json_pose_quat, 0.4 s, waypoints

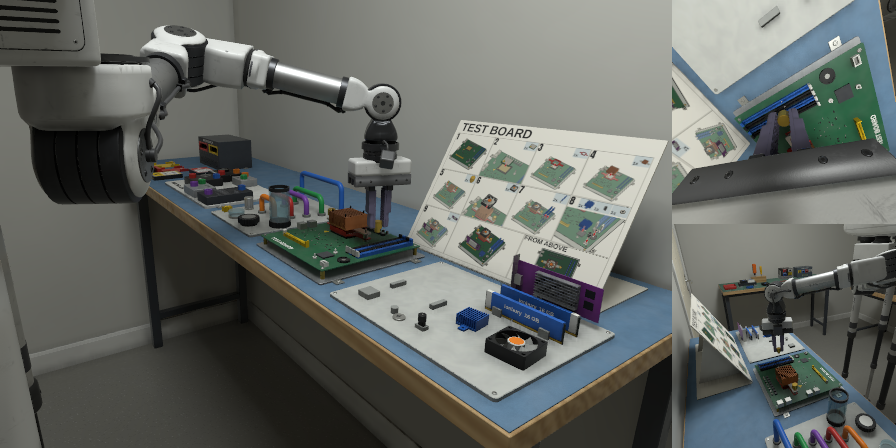R 736 99 83, 0 -1 -100, -95 31 0, 16. Base. Camera 147 -606 353, 55 79 -29, 82 -57 1
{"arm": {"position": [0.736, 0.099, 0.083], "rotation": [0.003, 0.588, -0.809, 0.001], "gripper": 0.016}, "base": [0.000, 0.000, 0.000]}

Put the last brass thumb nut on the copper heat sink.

{"arm": {"position": [0.757, 0.159, 0.078], "rotation": [0.000, 0.669, -0.743, 0.002], "gripper": 0.000}}
